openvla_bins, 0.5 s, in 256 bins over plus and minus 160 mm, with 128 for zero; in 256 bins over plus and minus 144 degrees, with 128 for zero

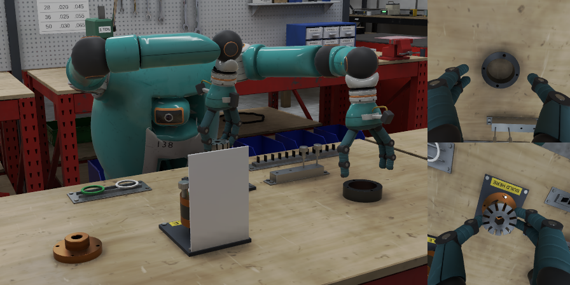R 9 0 1372, -9 93 35, 66 -21 72, 50, tips 0 -34 145, 12 34 147, -12 34 147. L 346 55 1294, 8 99 14, -89 13 -43, 102, tips 0 60 146, 12 -59 147, -12 -59 147. Base. Camera 1320, -2 -97 -26

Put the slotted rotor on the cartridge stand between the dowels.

128 136 130 128 128 128 72 128 128 128 128 128 128 128 128 128 128 128 128 128 128 128 208 128 128 128 128 128 128 128 128 128 128 128 128
